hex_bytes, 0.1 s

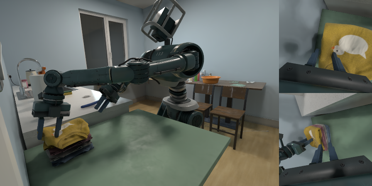R -216 221 647, -50 64 -59, 41 77 49, 19. L -349 247 453, -20 96 -20, 68 28 68, 42. Base. Camera 1182, -1 23 97, 100 5 0

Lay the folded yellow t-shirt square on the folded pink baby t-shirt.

800800800800800800D2B8047F67F18008008009DF800800800
